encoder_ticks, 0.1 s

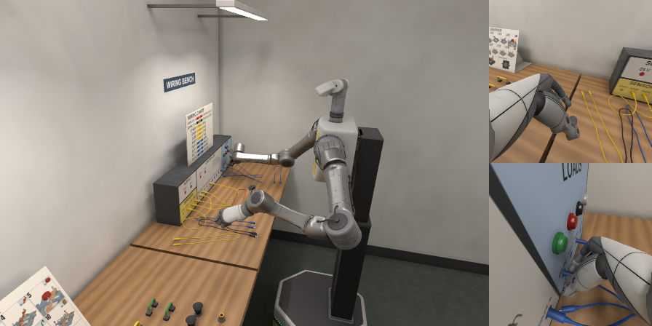R joints 32 28 -13 63 -1 -68 116, 772 -492 54, 54 16 -83, 3 -99 -17, 1, tips 18 39 122, 19 63 124, 7 48 68, -11 46 60. L joints -20 70 -11 134 16 -45 106, 483 397 184, 35 -49 -80, -82 -57 0, 12, tips 16 -31 122, 18 -71 123, 7 -47 80, -11 -43 71. Torso joints 804. Base. Camera 123 1511 932, 23 -90 -37, -97 -25 2
2411,2361,1898,2760,2032,1278,3368,1,18,39,122,19,63,124,7,48,68,-11,46,60,1818,2841,1925,3578,2225,1534,3254,12,16,-31,122,18,-71,123,7,-47,80,-11,-43,71,804,0,0,2048

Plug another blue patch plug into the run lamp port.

2410,2362,1899,2765,2033,1274,3366,1,18,38,122,19,62,123,7,48,68,-11,46,60,1816,2840,1926,3579,2224,1534,3254,12,17,-31,123,18,-70,124,7,-47,80,-11,-43,71,804,0,0,2048
